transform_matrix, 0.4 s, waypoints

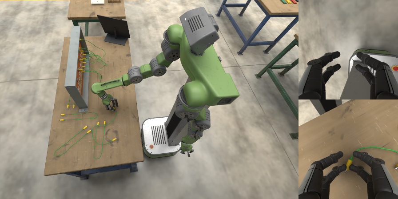R 490 -103 866, -41 22 -88, 48 87 -1, 23, tips 18 -20 146, 18 19 146, -18 10 142, -18 -12 144. L -146 275 571, -27 11 -96, 96 1 -27, 40, tips 18 28 147, 18 -28 147, -18 -28 147, -18 28 147. Base. Camera 379 535 2112, -14 -48 -87, -99 13 8
right matrix: -0.771 0.484 -0.413 0.490 0.430 0.875 0.224 -0.103 0.470 -0.005 -0.883 0.866; gripper: 0.023; thumb: 0.018 -0.020 0.146; index: 0.018 0.019 0.146; middle: -0.018 0.010 0.142; ring: -0.018 -0.012 0.144
left matrix: 0.026 0.962 -0.272 -0.146 0.994 0.005 0.113 0.275 0.110 -0.273 -0.956 0.571; gripper: 0.040; thumb: 0.018 0.028 0.147; index: 0.018 -0.028 0.147; middle: -0.018 -0.028 0.147; ring: -0.018 0.028 0.147
base: 0.000 0.000 0.000

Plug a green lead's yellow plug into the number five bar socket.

right matrix: -0.765 0.495 -0.413 0.489 0.440 0.869 0.227 -0.102 0.471 -0.008 -0.882 0.865; gripper: 0.033; thumb: 0.018 -0.025 0.146; index: 0.018 0.025 0.146; middle: -0.018 0.023 0.146; ring: -0.018 -0.025 0.146
left matrix: 0.023 0.963 -0.269 -0.146 0.994 0.008 0.113 0.274 0.111 -0.269 -0.957 0.571; index: 0.018 -0.028 0.146; middle: -0.018 -0.028 0.146; ring: -0.018 0.028 0.146
